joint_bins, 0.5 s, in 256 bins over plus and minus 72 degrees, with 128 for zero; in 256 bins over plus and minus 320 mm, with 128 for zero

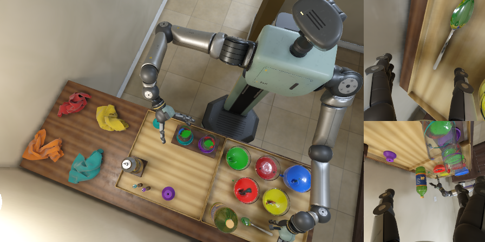R joints 134 105 -121 116 -61 28 -29, 469 -375 284, 46 65 -60, -81 58 1, 126, tips 0 -75 145, 23 100 131, 0 74 147, -23 98 133. L joints 45 16 -9 63 -52 -63 64, 787 263 99, 54 -6 -84, -84 -16 -52, 126, tips 0 76 145, 23 -74 147, 0 -74 146, -23 -74 147. Torso joints 810. Base. Camera 652 -272 1232, -25 -10 -96, -33 94 -1

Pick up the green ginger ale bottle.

128 128 128 128 128 128 128 241 128 131 128 128 128 128 128 125 128 128 128 128 127 129 125 135 125 125 126 255 128 128 128 128 128 128 128 128 128 128 128 128 128 128 128 128
